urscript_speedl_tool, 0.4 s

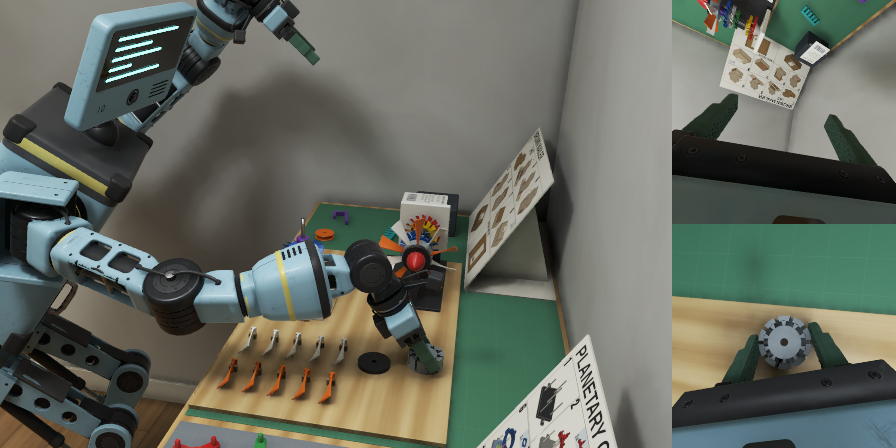R 170 670 1000, 53 84 7, 11 1 -99, 61. L -51 236 1483, 70 71 8, -11 0 99, 110. Base. Camera 1503, 1 39 92, 100 -2 0

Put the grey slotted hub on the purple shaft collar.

speedl(in_tool([0.015, -0.001, -0.024, 0.01, 0.00, -0.03]), a=5) # right
rq_move(136) # right
speedl(in_tool([0.000, 0.000, 0.000, 0.00, 0.00, 0.00]), a=5) # left
rq_move(0) # left
set_base([0.000, 0.000, 0.000])
